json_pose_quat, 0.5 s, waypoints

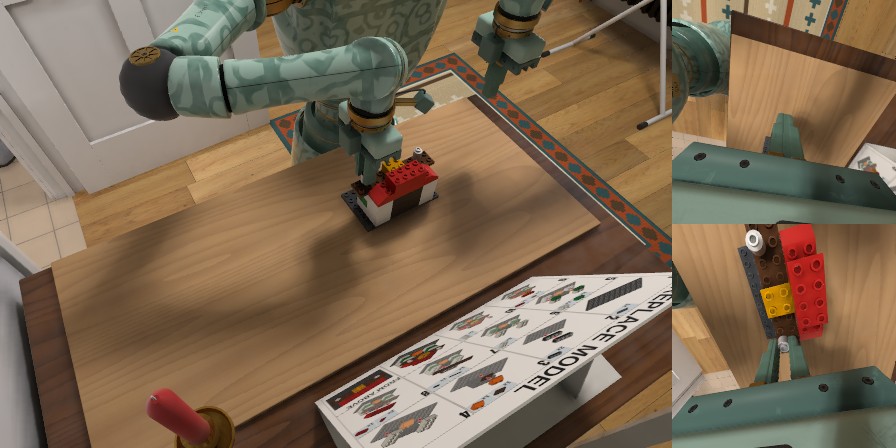R 452 -235 888, 0 0 -100, 100 2 0, 14. L 428 39 939, 0 0 -100, 100 2 0, 0. Base. Camera 872 -528 1470, -50 28 -82, 48 87 0
{"right": {"position": [0.452, -0.235, 0.888], "rotation": [0.001, 0.700, 0.715, 0.000], "gripper": 0.014}, "left": {"position": [0.428, 0.039, 0.939], "rotation": [0.002, 0.700, 0.714, 0.000], "gripper": 0.000}, "base": [0.000, 0.000, 0.000]}

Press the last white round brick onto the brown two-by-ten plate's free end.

{"right": {"position": [0.451, -0.235, 0.883], "rotation": [-0.002, 0.699, 0.715, -0.002], "gripper": 0.000}, "left": {"position": [0.429, 0.039, 0.940], "rotation": [0.000, 0.700, 0.714, -0.001]}, "base": [0.000, 0.001, 0.000]}
